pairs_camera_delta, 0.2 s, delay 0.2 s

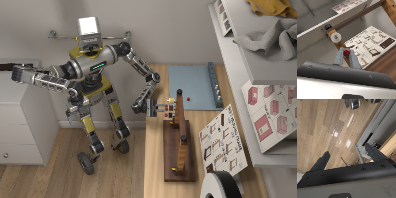R -365 103 1598, 0 73 68, 79 -42 45, 110. L 100 54 1779, 83 -1 -55, -1 100 -4, 19. Base. Camera 1437, 0 -73 -68

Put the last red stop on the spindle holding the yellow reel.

R: position x=+0 y=+0 z=+0 | L: position x=+0 y=+0 z=+0 rotation rx=+0.0 ry=-0.1 rz=-0.1 grip=+21 | base forward=+0 left=+0 turn_left=+0.0
